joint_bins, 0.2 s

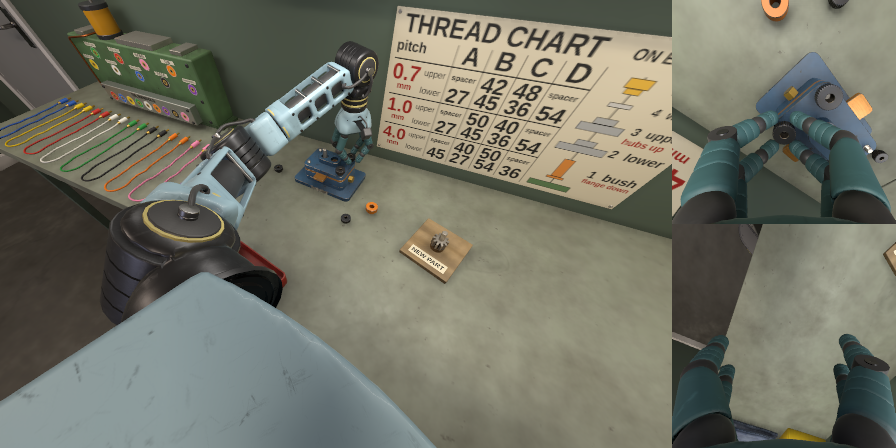R joints 168 50 -147 116 -47 87 172, 376 -249 269, -1 0 -100, 66 75 -1, 112, tips 19 -66 131, 19 66 131, -19 66 131, -19 -66 131. L joints 53 53 -32 76 -119 109 161, 519 437 86, 0 0 -100, -90 43 0, 11, tips 18 14 131, 19 -14 131, -19 -13 131, -19 14 131. Torso joints 681. Base. Head 47 52. Camera 104 55 514, 41 44 -79, 73 -68 0

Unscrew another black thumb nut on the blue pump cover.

128 128 128 128 128 128 128 255 128 128 128 128 128 128 128 128 128 128 128 128 135 131 119 127 134 126 50 23 128 128 128 128 128 128 128 128 128 128 128 128 128 128 128 128 128 128
